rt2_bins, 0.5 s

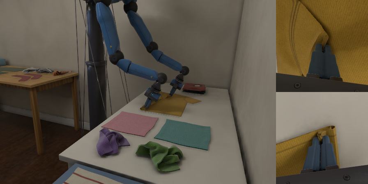R 367 -159 825, -41 0 -91, -91 0 41, 6. L 462 196 826, -40 0 -91, 91 0 -40, 4. Base. Camera 751 -1348 1287, -34 90 -28, 93 36 2

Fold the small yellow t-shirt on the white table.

0 132 128 129 129 127 128 186 131 128 129 128 130 126 185 128 128 128
